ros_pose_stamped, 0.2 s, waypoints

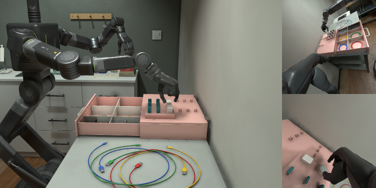R 727 -321 961, 11 0 -99, 99 0 11, 19, tips 15 23 124, 15 70 125, 6 43 75, -10 40 66, -22 39 60. L 458 215 1085, 0 0 -100, -57 82 0, 96, tips 15 12 123, 21 -106 124, 4 -106 125, -13 -107 122, -28 -104 102. Base. Camera 641 -1363 1324, -4 95 -31, 100 4 0
right_pose: {position: {x: 0.7269, y: -0.3212, z: 0.9613}, orientation: {x: 0.706, y: 0.705, z: 0.041, w: 0.041}}
right_gripper: {position: 0.0192}
right_thumb: {thumb_x: 0.0152, thumb_y: 0.0227, thumb_z: 0.1241}
right_index: {index_x: 0.0155, index_y: 0.0704, index_z: 0.1250}
right_middle: {middle_x: 0.0061, middle_y: 0.0432, middle_z: 0.0746}
right_ring: {ring_x: -0.0101, ring_y: 0.0399, ring_z: 0.0664}
right_little: {little_x: -0.0218, little_y: 0.0388, little_z: 0.0600}
left_pose: {position: {x: 0.4583, y: 0.2148, z: 1.0847}, orientation: {x: 0.299, y: -0.954, z: 0.001, w: 0.000}}
left_gripper: {position: 0.0960}
left_thumb: {thumb_x: 0.0150, thumb_y: 0.0120, thumb_z: 0.1231}
left_index: {index_x: 0.0211, index_y: -0.1057, index_z: 0.1242}
left_middle: {middle_x: 0.0040, middle_y: -0.1062, middle_z: 0.1253}
left_ring: {ring_x: -0.0126, ring_y: -0.1069, ring_z: 0.1215}
left_little: {little_x: -0.0282, little_y: -0.1044, little_z: 0.1022}
base: {forward: 0.0000, left: 0.0000, turn_left: 0.000}

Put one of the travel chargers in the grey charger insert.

right_pose: {position: {x: 0.7283, y: -0.3225, z: 0.9551}, orientation: {x: 0.707, y: 0.704, z: 0.042, w: 0.044}}
right_thumb: {thumb_x: 0.0148, thumb_y: 0.0221, thumb_z: 0.1242}
right_index: {index_x: 0.0151, index_y: 0.0700, index_z: 0.1251}
right_middle: {middle_x: 0.0061, middle_y: 0.0437, middle_z: 0.0745}
right_ring: {ring_x: -0.0101, ring_y: 0.0403, ring_z: 0.0662}
right_little: {little_x: -0.0215, little_y: 0.0388, little_z: 0.0601}
left_pose: {position: {x: 0.4575, y: 0.2144, z: 1.0852}, orientation: {x: 0.299, y: -0.954, z: 0.001, w: 0.000}}
base: {forward: 0.0000, left: -0.0001, turn_left: 0.000}
